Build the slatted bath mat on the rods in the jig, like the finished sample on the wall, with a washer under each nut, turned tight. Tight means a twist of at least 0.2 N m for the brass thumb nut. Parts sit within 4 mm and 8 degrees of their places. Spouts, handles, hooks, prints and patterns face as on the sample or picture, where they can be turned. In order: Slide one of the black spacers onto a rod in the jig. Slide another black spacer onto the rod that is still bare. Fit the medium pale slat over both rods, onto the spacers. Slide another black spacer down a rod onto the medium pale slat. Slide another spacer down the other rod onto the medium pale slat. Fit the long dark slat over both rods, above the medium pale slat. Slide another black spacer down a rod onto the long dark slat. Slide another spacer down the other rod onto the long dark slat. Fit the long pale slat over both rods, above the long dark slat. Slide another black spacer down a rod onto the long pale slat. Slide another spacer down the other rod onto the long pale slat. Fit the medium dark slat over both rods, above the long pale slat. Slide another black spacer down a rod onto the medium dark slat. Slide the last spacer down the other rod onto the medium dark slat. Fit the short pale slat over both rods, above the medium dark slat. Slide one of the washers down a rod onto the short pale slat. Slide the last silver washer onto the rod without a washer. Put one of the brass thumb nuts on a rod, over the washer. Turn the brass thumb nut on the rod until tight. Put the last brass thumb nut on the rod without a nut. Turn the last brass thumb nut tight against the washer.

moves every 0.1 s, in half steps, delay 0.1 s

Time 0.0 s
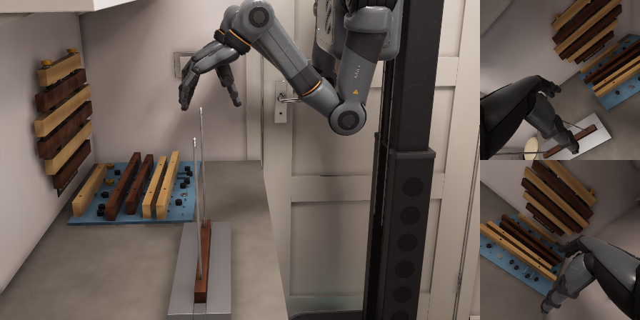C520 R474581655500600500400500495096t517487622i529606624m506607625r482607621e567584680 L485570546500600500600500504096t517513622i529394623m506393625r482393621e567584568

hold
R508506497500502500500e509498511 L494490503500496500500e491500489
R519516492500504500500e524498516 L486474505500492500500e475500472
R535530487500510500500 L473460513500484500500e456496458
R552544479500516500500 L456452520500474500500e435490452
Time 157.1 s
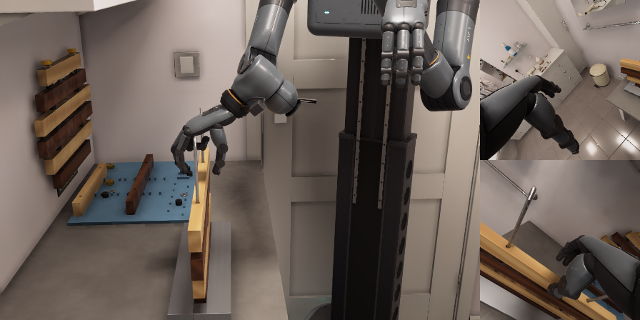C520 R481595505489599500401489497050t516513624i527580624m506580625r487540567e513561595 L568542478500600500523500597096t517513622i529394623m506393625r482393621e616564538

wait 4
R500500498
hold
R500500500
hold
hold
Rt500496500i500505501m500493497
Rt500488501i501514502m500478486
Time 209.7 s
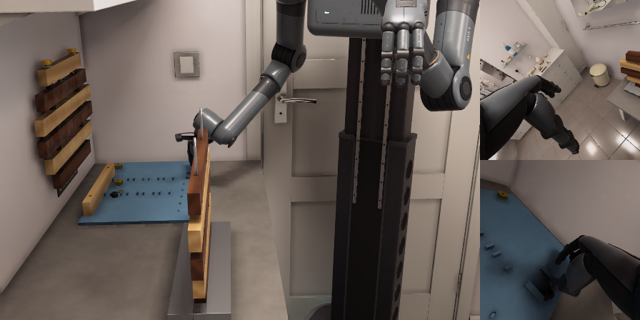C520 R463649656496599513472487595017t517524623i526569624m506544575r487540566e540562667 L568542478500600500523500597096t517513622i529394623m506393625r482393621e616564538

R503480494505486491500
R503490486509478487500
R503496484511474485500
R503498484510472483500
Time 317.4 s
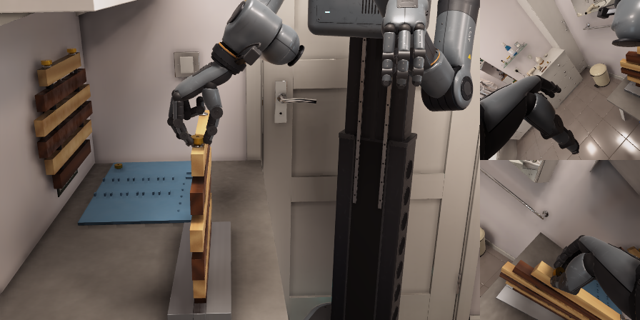C520 R482570475500600499400500499017t518528623i525560624m506563625r487541558e507532567 L568542478500600500523500597096t517513622i529394623m506393625r482393621e616564538

R499502506r500501499
hold
hold
R501502506502498500500t500511497i500496499m500492497r500501499
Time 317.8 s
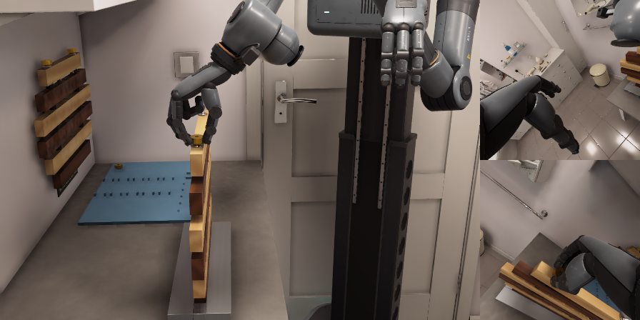C520 R482570475500600499400500500017t518528624i525560624m506563625r487542557e507531567 L568542478500600500523500597096t517513622i529394623m506393625r482393621e616564538

R499504506502492500500t500505499i500498500m500496499
R497502506500472498500t500499500i500501500m500501500r500499500
R497502506500446498500r500499501e450530547
R496502504500418500500t499499500i500502500m500502500
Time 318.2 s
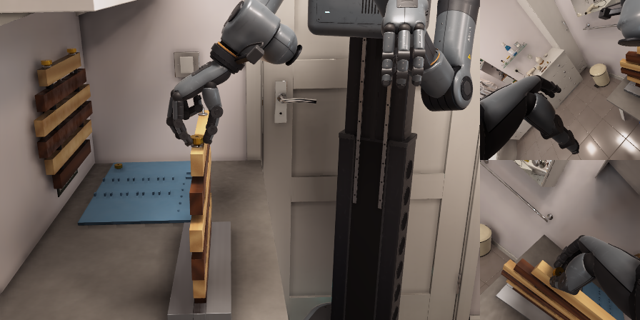C520 R482570475500600499401500484019t519527624i525561625m506563625r487542556e505533569 L568542478500600500523500597096t517513622i529394623m506393625r482393621e616564538

R498502504500398500500t499498500i500502500m500502500
R500500504500392500500t499496500i500503500m500504500
R500498502500390500500t499495500i501507500m500506500r500499504e437496560
R500498500500390500500t499498500m500504500r500499505
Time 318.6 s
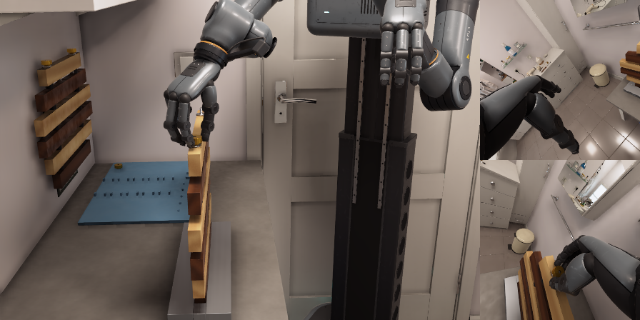C520 R482570476500600500438500421026t518524624i525565625m506567625r487542557e491539583 L568542478500600500523500597096t517513622i529394623m506393625r482393621e616564538

R500500500500392500500t499506500i500496500m500496500r500499509
R500498500498408498500i499494500
R500496500498430498500t500507500i499494500m500494500r500500504
R500496500498460498500t500501500i499494500m500494500
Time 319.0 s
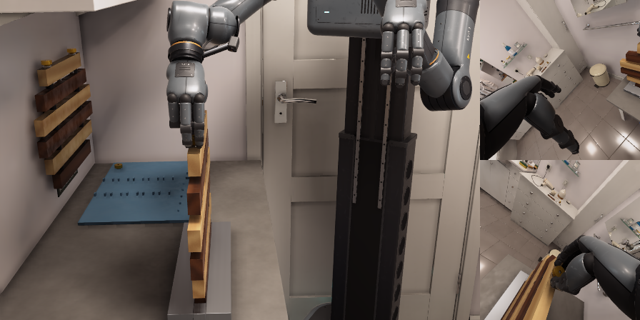C520 R482570477500600500507500400021t517527624i525564625m506565625r487540566e482534589 L568542478500600500523500597096t517513622i529394623m506393625r482393621e616564538

Ri499494500m500499500
Rt500503499i500497499m500498499
R500500500500506500500t500509498i500497498m500497498r500500499
R500500500500528500500t501514497i500496498m500495498r500500497
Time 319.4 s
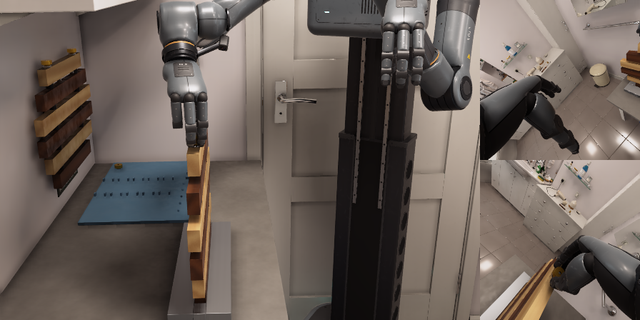C520 R482570476500600500517500402019t517526624i525561625m506563625r487540567e481532589 L568542478500600500523500597096t517513622i529394623m506393625r482393621e616564538

R500498500500556500500
R500498500502582500500r500500497
R502500500502598500500i500495499m500494498r500500497
R504500500500606500500t501512496i500494498m500493497r500500497
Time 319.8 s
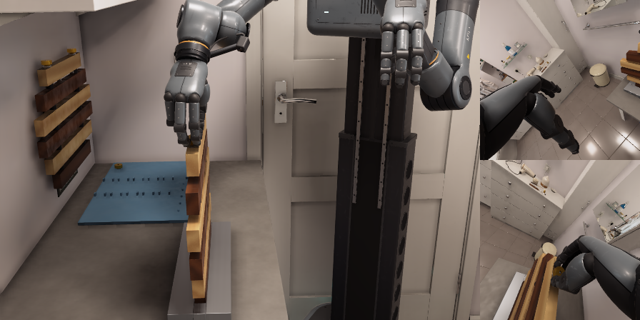C520 R482570476501600500469501405018t517528624i525561625m506564625r487540563e483536589 L568542478500600500523500597096t517513622i529394623m506393625r482393621e616564538

R502500500500610502500t502514496i499493498m500492497r500500497
R502500500502610502500r500500497e562490432
R502500502502606500500
R502500502502590500500r500501498
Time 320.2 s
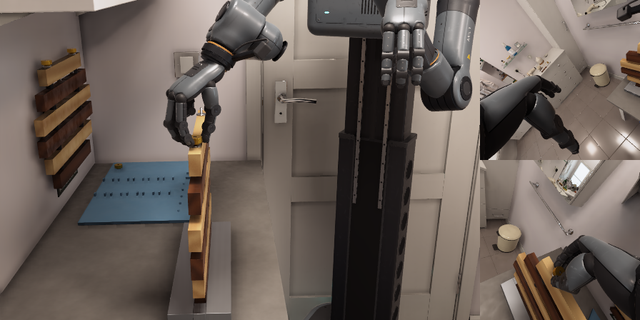C520 R482570476500600499409500458017t517528624i525561625m506563625r487540559e495538578 L568542478500600500523500597096t517513622i529394623m506393625r482393621e616564538

R502500502502568502500t501511497i500495498m500494498
R502500504502538502500t500504499i500498499m500498499r500500501
R502500504502506500500t500499500i500501500m500501500
R498500502500472500500t500499500i500501500m500502500
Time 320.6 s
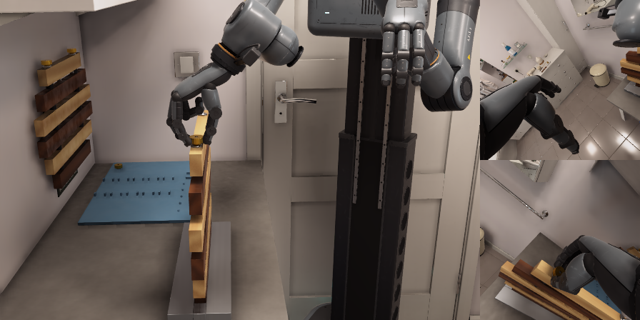C520 R482570476500600500400500499019t517527624i525562625m506564625r487541559e506532567 L568542478500600500523500597096t517513622i529394623m506393625r482393621e616564538

R496500502500444500500t500499500i500502500m500502500
R498500502500420498500t500498500i500502500m500503500e435528562
R500498502500402498500t500495500i501507500m500505500r500500501
R500498502500392500500i501508500r500499504
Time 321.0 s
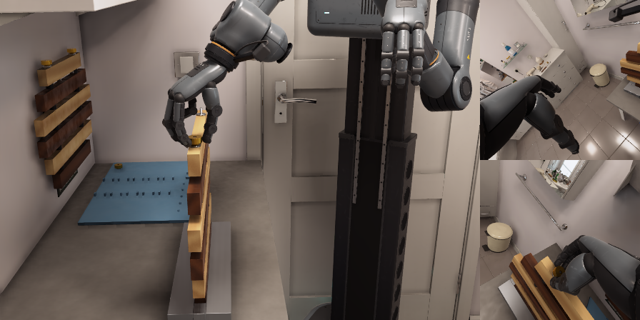C520 R482570476500600500412500452024t517525624i525565625m506567625r487541559e498537576 L568542478500600500523500597096t517513622i529394623m506393625r482393621e616564538

R500498502498390500500t500499500i501505500r500499505
R500498500498392498500i500501500r500500505e446484547
R500500500498396498500t500505500i500496500m500496500r500501504
R500498500498410498500t500507500i499494500m500494500
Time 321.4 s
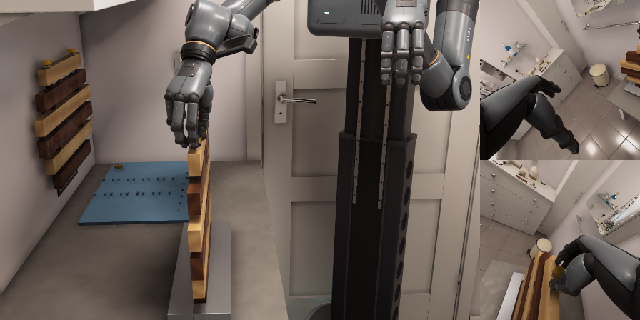C520 R482570477499600501476500403031t517523624i526571625m506570625r487540565e485537588 L568542478500600500523500597096t517513622i529394623m506393625r482393621e616564538

R498498500498430498500i499494500m500494500r500500501
R500496498500462498500t500505500i499494500m500494500
Rt500500499i499494500m500494500
Ri499494499m500499499
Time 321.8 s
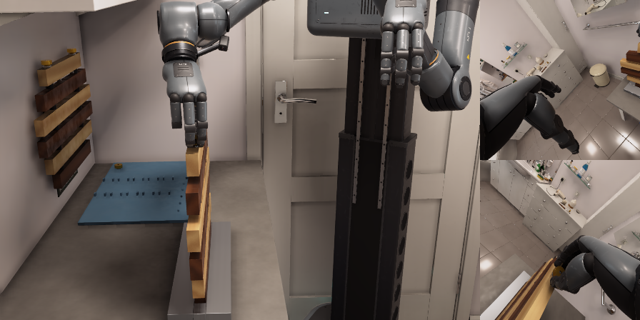C520 R482570477500600500518500402020t517527624i525563625m506564625r487540567e480532589 L568542478500600500523500597096t517513622i529394623m506393625r482393621e616564538

R500498498500506500500t499506499i500498500m500498499
R498498500500528500500t500512498i500498499m500496498r500500498
R498498502500556500500t501517496i500496498m500494498r500500497
R502500500500582500500t502517496i500495498m500493497r500500497
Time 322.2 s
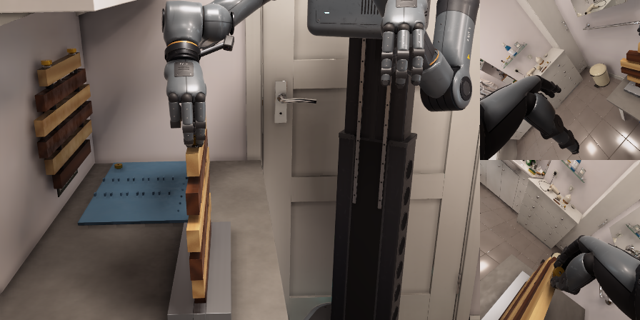C520 R482570477500600500503500400018t516527624i525561625m506563625r487540566e481533589 L568542478500600500523500597096t517513622i529394623m506393625r482393621e616564538

R502500498500600500500i499494498m500491497r500500497
R504500498500606500500r500500497
R502500500500608500500r500500497
R500500500502610502500
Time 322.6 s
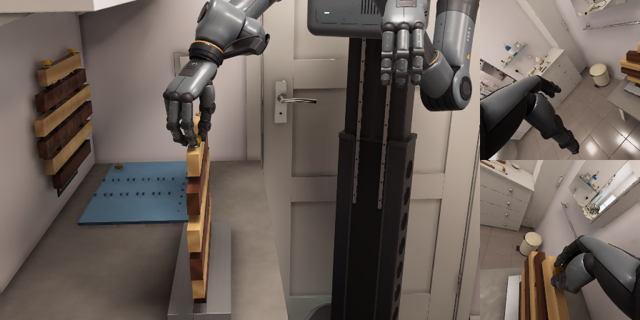C520 R482570476501600499434500425017t517529624i525562625m506564625r487540562e488538586 L568542478500600500523500597096t517513622i529394623m506393625r482393621e616564538

R500502500502606502500r500500497e569474425
R502502502502590502500
R502502504502570500500
R502502504502540500500r500501498
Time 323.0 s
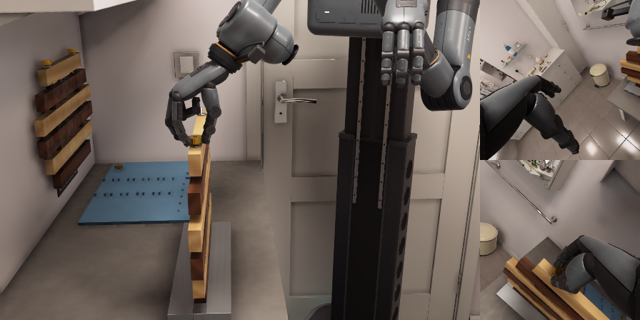C520 R482570476500600499401500488017t517529624i525562625m506564625r487540558e502534571 L568542478500600500523500597096t517513622i529394623m506393625r482393621e616564538

hold
hold
Rr500502499
Rt501511497i500495498m500494497r500501500
